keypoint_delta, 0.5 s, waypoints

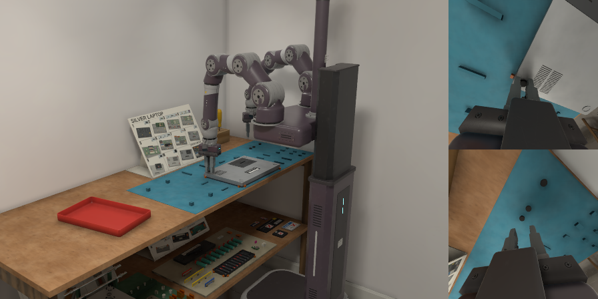R 147 700 2530, 0 100 -1, 99 0 12, 28. L -69 748 2096, -1 100 0, 92 1 -39, 14. Base. Camera 785, 0 30 95, 100 0 0

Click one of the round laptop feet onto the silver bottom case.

R499500500 L500496500514499494487499507 B500500500
